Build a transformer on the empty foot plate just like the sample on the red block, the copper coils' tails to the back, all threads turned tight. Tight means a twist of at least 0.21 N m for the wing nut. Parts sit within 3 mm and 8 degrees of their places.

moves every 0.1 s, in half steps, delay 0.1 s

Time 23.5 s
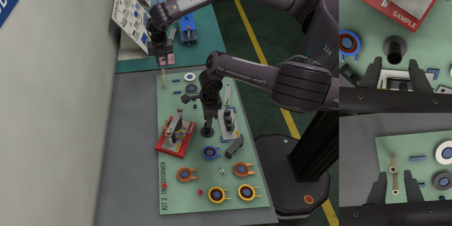C552 R475693470500600500600500505027e551608476 L522699390500600500495500600043e560594334

hold
hold
hold
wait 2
R507500497 L502498495
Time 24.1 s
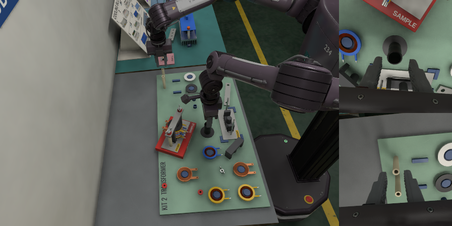C552 R475693470500600500600500505027e551608475 L522699390500600500494500600043e560594334

hold
R505498497
hold
hold
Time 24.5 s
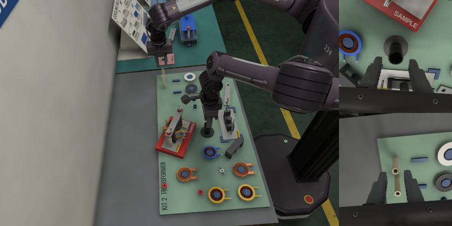C552 R475693470500600500600500505027e551608476 L522699389500600500494500600043e560594333

L502512499
L502526499500502500500
L502534499
L502536499
